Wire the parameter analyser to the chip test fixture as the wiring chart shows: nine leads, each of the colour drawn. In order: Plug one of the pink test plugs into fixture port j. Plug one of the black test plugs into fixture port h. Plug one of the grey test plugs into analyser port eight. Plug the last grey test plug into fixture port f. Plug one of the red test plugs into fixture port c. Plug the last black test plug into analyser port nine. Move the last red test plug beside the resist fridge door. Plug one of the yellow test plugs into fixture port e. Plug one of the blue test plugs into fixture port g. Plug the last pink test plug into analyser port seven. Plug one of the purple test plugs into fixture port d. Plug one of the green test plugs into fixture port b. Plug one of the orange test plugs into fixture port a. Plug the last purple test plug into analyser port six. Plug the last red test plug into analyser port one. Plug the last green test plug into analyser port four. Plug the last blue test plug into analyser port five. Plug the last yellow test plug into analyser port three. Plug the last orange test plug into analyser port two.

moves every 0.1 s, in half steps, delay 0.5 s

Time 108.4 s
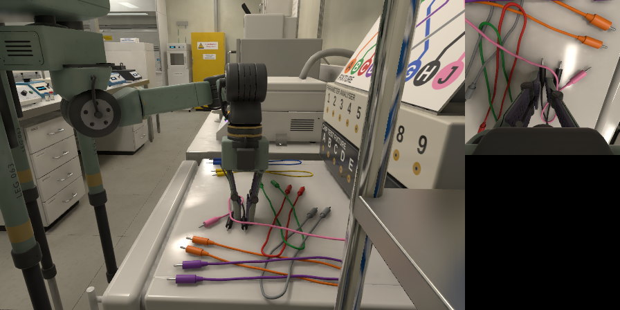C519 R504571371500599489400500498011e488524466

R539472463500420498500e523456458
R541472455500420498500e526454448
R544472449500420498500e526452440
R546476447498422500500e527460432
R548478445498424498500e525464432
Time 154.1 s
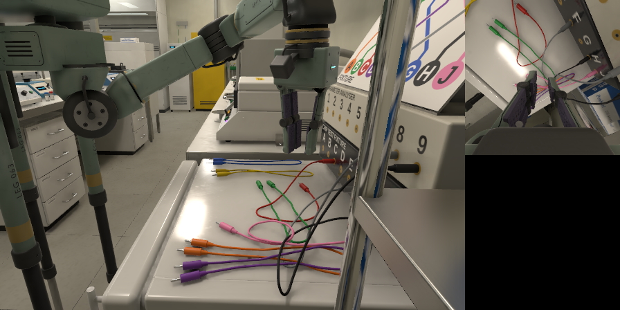C519 R527533366504600504582499442021e490489443

R538554585500446500500
R541558575502460500500
R538558559500476500500
R531550536500488500500
R521536516
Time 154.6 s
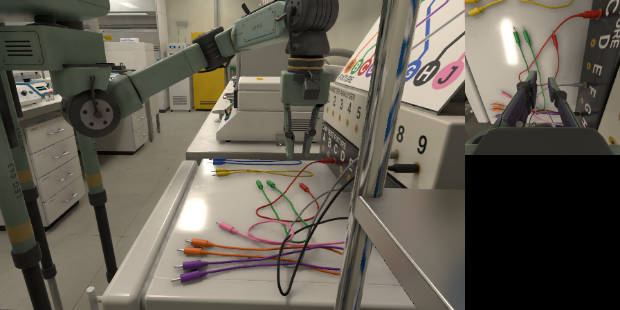C519 R531542387500600505600500494021e484494460

R510518505
hold
R500500500
hold
R500502496
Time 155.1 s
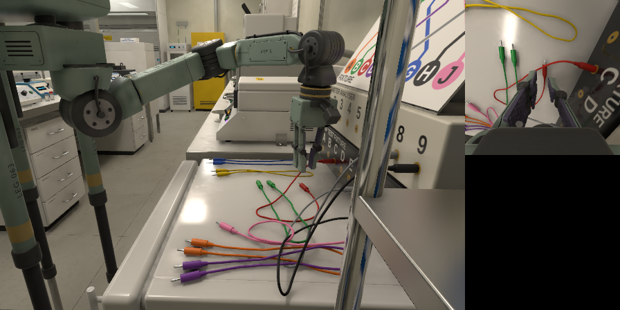C519 R541557405498600505597501526021e481500468

R503508486
R506516474e513500483
R506524468500504498500
R506528474
R503534482500504500500
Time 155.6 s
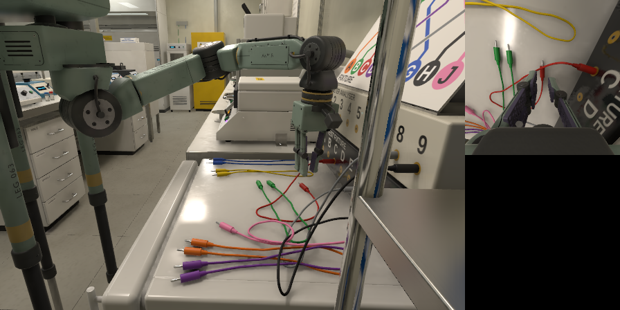C519 R542559405498600505597501525021e482502468

R503536490
R500530496
R500522500
R500514500
R500510500
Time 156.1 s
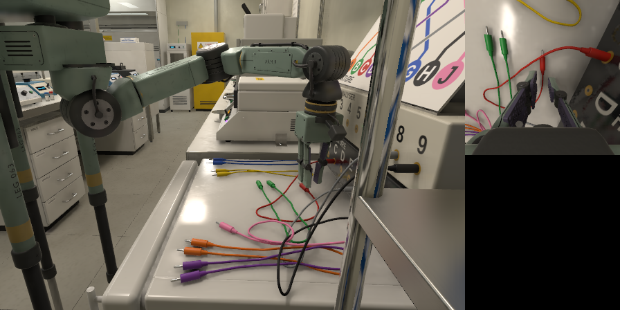C519 R543564399499600505597500523021e485503465

R497506508
R497504518
R494502522
R497502518
R497502514
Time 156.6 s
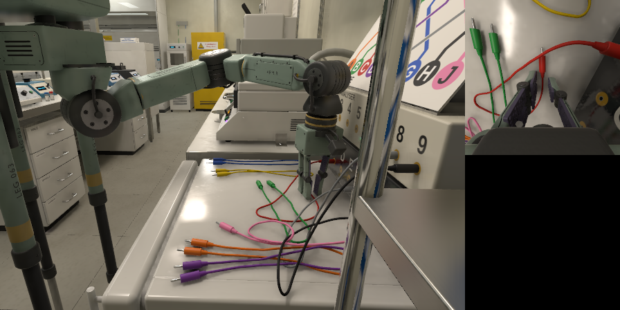C519 R543571398499600505597500523021e486507464

R497504512
Re496492502
hold
hold
R500502502502500500480
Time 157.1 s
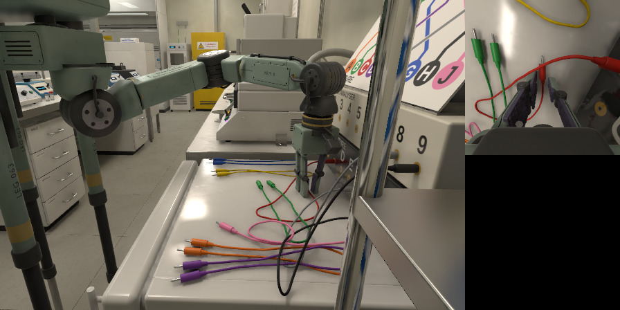C519 R543571402499600505597500523021e485507467

hold
hold
R502502502
hold
hold
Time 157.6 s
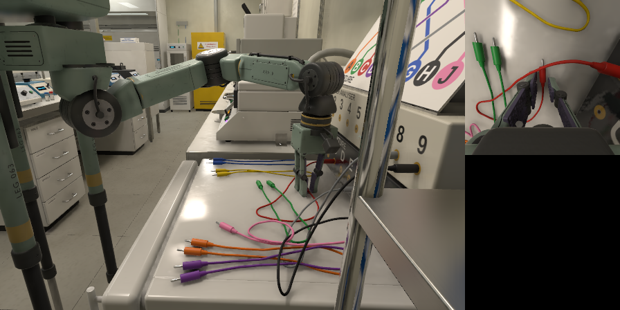C519 R542571402499600504597500523021e484506468

hold
hold
hold
hold
R500498476
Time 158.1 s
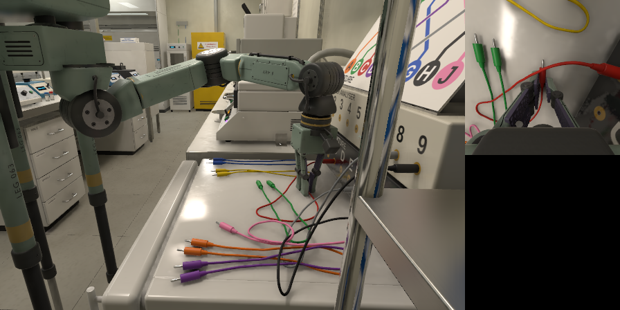C519 R542571403499600505597500523011e484506468

R499492452
R487476431
R471462430500502500500
R456460443498512500500e503474480
R449464458498526500500
R456474475500542500500
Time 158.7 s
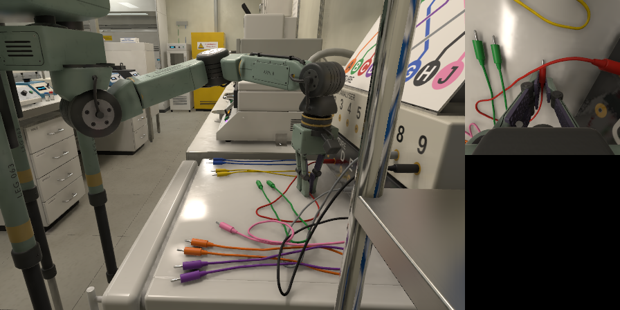C519 R542571400499600505597500523011e484506467

R467482486500552500500
R476490492500556502500
R480492495500558502500e498502506
R482494495500558500500
R482494495500558500500
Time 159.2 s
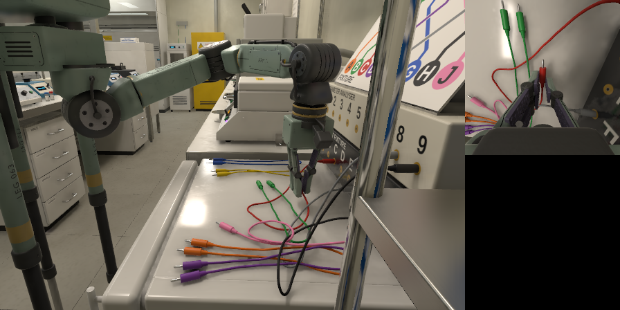C519 R533562386500600505600499510011e487502460

R482496497500558500500
R484496497502558502500
R486496497500556502500
R486498497500558500500e497508508
R484498499500558500500
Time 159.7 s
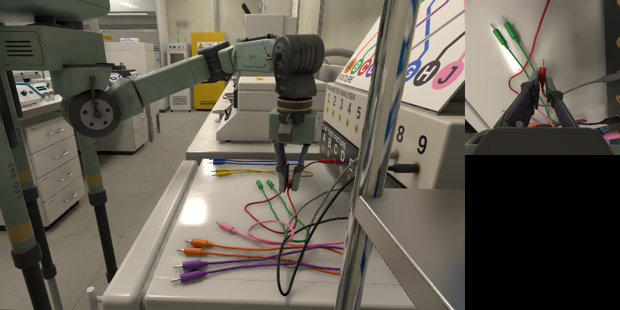C519 R527559383503600505591499460011e486502462

R484496499500558500500
R484498497500558500500
R486498497500558500500
R484498497502558500500e497508508
R484498499500558500500
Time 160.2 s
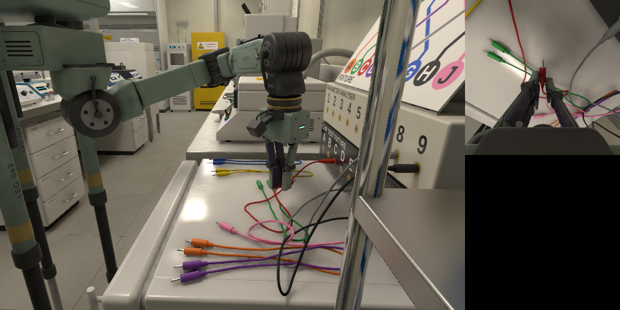C519 R523559383505600503559500419011e486506464

R484498499500558502500
R484498499500558502500
R486500499500558500500
R486500499500558500500e497512508
R484500501500558500500
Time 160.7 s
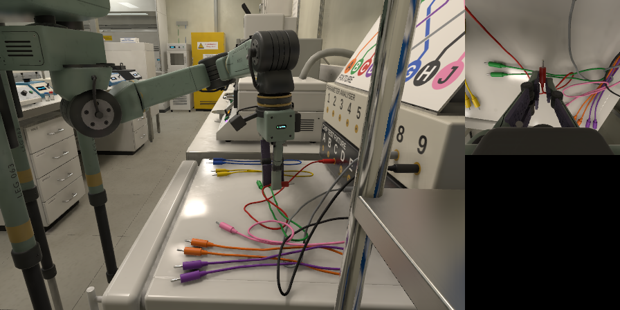C519 R519558382506600501511500401011e486510466

R484498499502558500500
R484500499500558500500
R484500499500558500500e493496508
R484502501500558500500e487478511
R486500501500558500500e491488507
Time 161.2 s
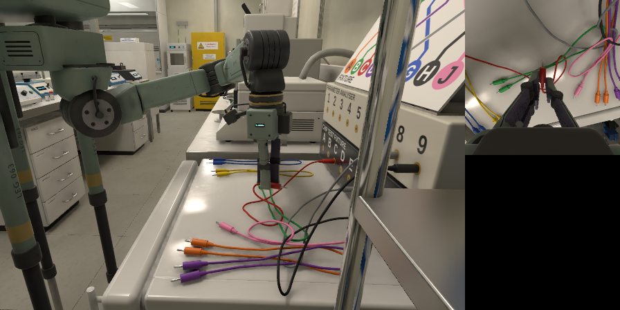C519 R515558382505600498459500409011e486514468

R486500501500558502500e500512504
R486502501500556500500e502518502
R484502499500556500500e502516502
R484502501500558500500e502512498
R486502501500560500500e494488504
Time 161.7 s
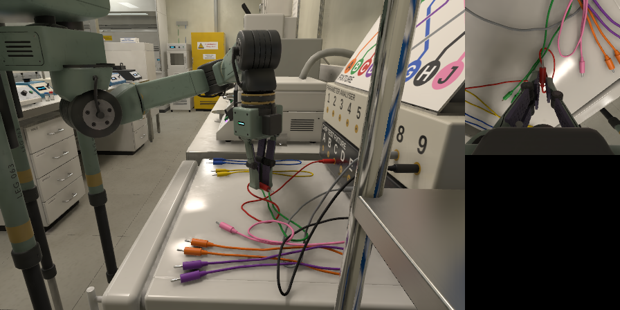C519 R511558382504600496422500437011e484514469

R486502501500558500500e494484504
R486502501500558500500e498498502
R486504501500558500500
R488504501500558500500e504514496
R488502501500558500500e496488502
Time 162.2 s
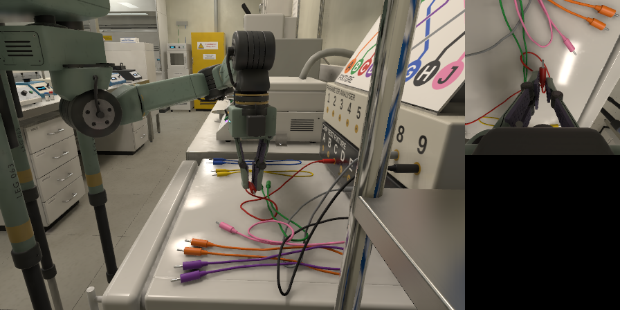C519 R507558382501600495400500490011e484518470

R486504501500558500500e496484500
R486504503500558500500
R488504503500560500500e502508498
R490504503500558500500e496484498
R488504501502556500500e496480502
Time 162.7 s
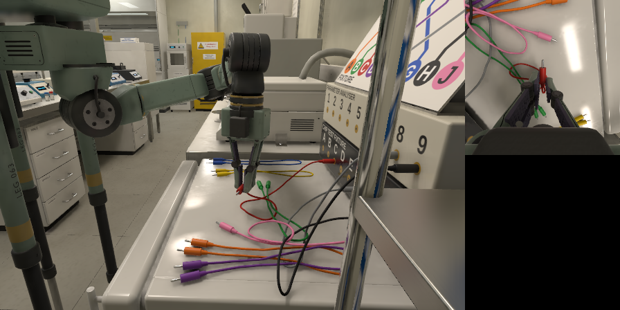C519 R504559382498600495409500542011e484518471

R488504501500556500500e502504498
R488506501500558500500e506520498
R490506503500560502500e500498500
R488508503500558500500e494480502
R488508503500558500500e496490504
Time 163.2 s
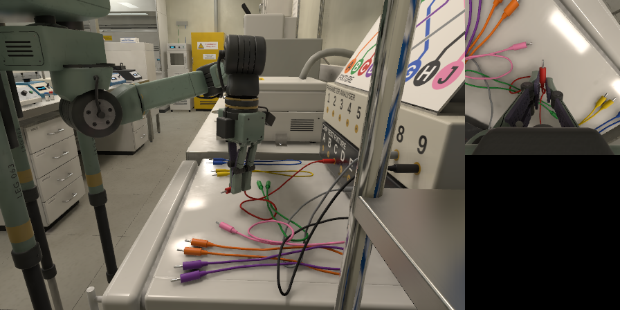C519 R501560383496600497438500579011e483516471

R486510503500556500500e502512502
R486512505500556500500e506526496
R479522507500552500500e500516502
R477534506500546500500e491494507
R481538507500528500500e489488507
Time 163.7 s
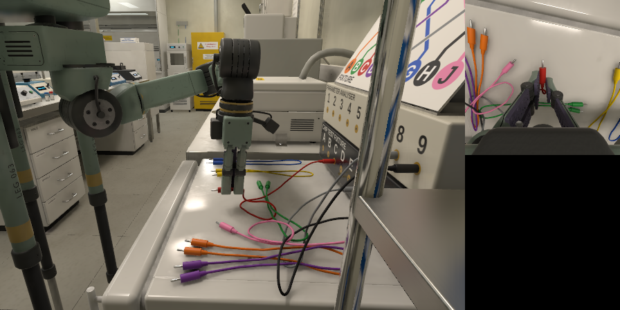C519 R497562383495600500491500600011e483514471

R492534503e493502508
R496520502
hold
R500500500
hold
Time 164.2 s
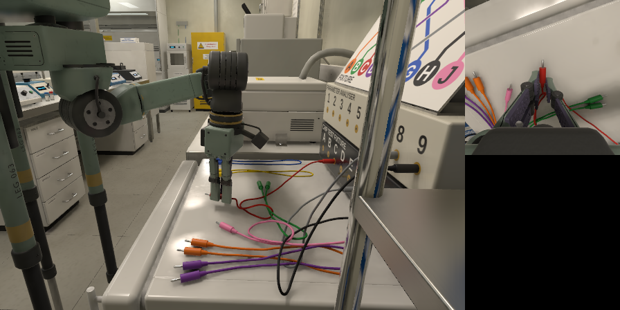C519 R492567385495600502536500593011e483517472

hold
hold
hold
hold
hold
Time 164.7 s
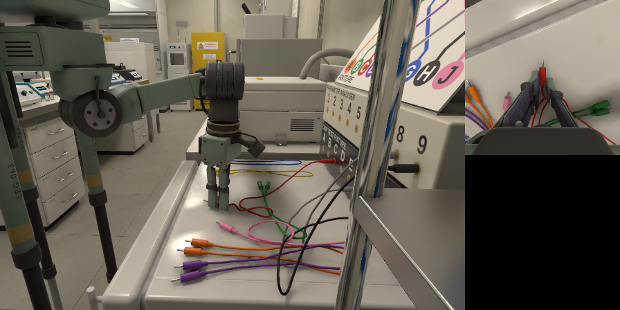C519 R492571385495600502537500593011e482517473

R500500500500500500510
hold
hold
hold
R500488502
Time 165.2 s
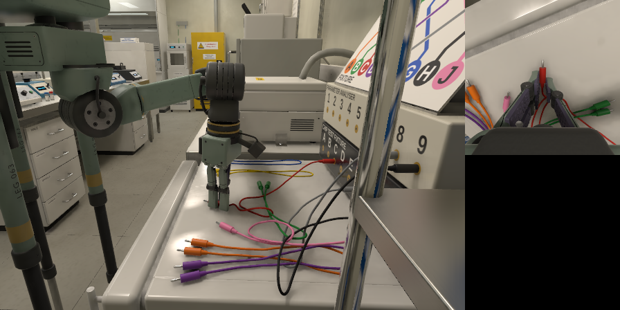C519 R492571385495600502537500593011e482517473

R500466506
R498444526
R498428552500498500500e455466537
R496432578502486504500e424442557
R495448598503464510500e405444563
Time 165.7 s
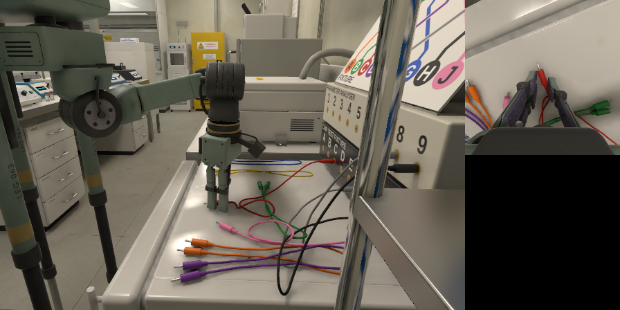C519 R492571385495600502537500593021e482517473

R492470610505446516500e401472565
R492492608503438520500e407502559
R495510598501438520500e414510550
R494522582501442518500
R496530560499456514500
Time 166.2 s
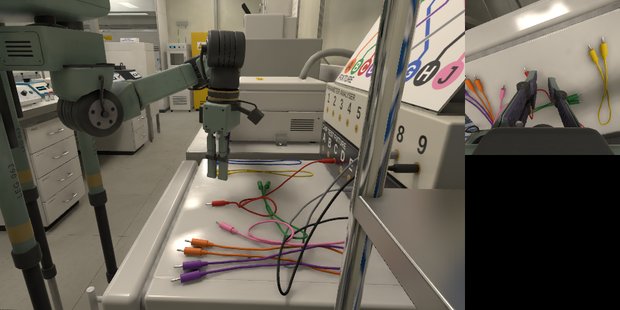C519 R491556397494600502530500595021e473510480

R497534538499474508500
R499528520
R500514506502498500500
hold
R500500500
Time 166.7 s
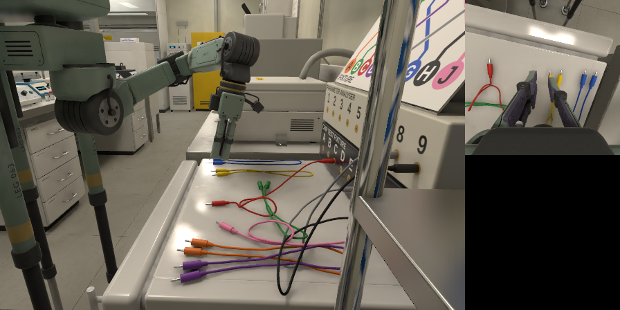C519 R489555420480598496483501599021e449508495

hold
hold
R490508497502500494495
R482516495503502488500e477494506
R482520495503502484500e475498506
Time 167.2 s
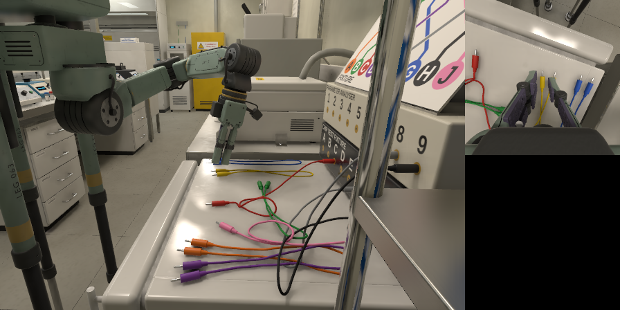C519 R489561426477597493471500596021e444512498

R488520495505502482500
R494526498505502486500
R496530498
R498526500500500498500
R498518500
R500512502
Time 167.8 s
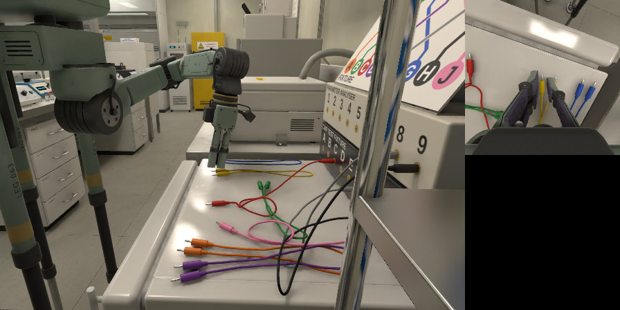C519 R486564425485599496472500596016e441512499

R500508502500500500510
R500504504
R497502508
hold
R500502502500500500491
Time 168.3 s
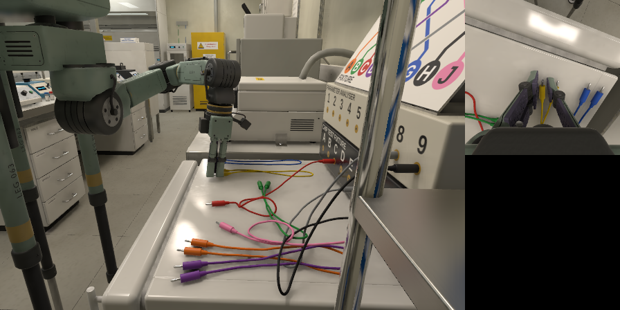C519 R485570425490599497473500596016e439515500

R502502496
R505502492
R512502497e510494497
R520502503e508496499
R524502506e510498497
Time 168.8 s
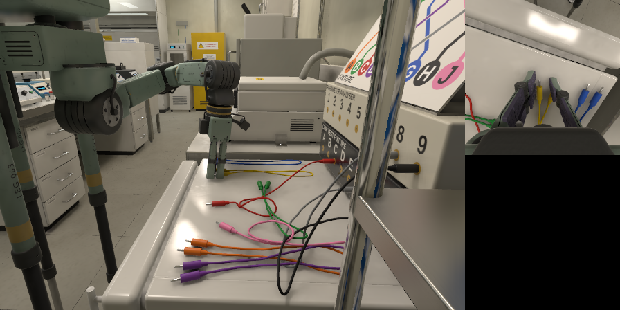C519 R485571426490599497473500596026e438516500

R524502506e510502499
R524502506e510498497
R522502506
R518502505
R516502505
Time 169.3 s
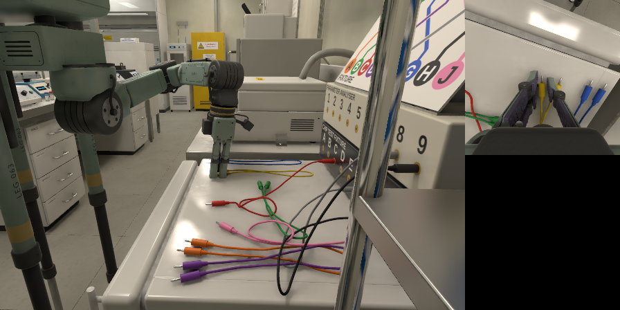C519 R487571425490599497473500596017e440515500

R514502505
R510504503
hold
hold
R502502500500500500484
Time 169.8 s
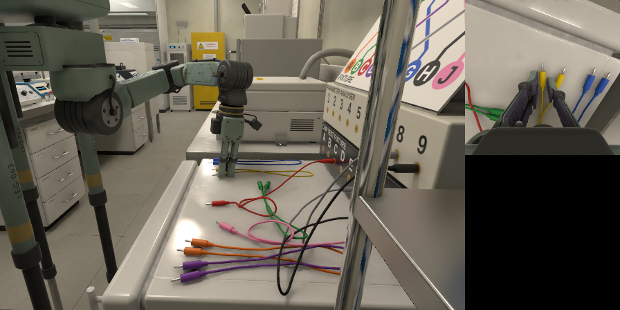C519 R493571427490599497473500596017e442515499

hold
hold
hold
hold
hold
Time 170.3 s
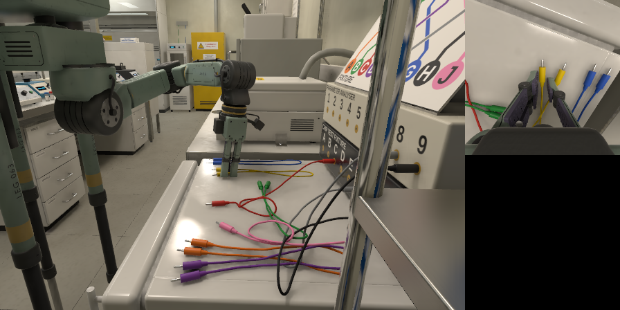C519 R494571427490599497473500596017e443515499

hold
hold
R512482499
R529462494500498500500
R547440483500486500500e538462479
